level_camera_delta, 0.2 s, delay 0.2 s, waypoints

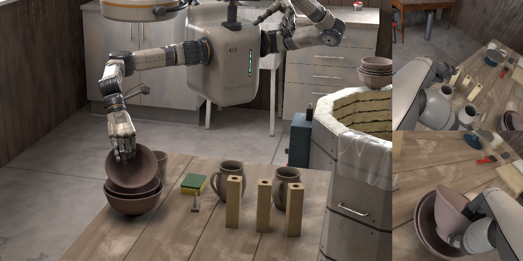R -185 756 1702, 14 99 -2, 27 -6 -96, 0, tips 14 35 125, 18 49 118, 5 49 115, -12 77 122, -33 114 95. L 236 415 1959, -64 58 -50, -63 -2 78, 96, tips 15 12 123, 21 -106 124, 4 -106 125, -13 -107 122, -28 -104 102. Camera 1750, 0 37 93, 100 -1 0

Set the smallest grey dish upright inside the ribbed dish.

R499534502497498497500t498517494i502492495m500495497r500500500l500499500 L501499501
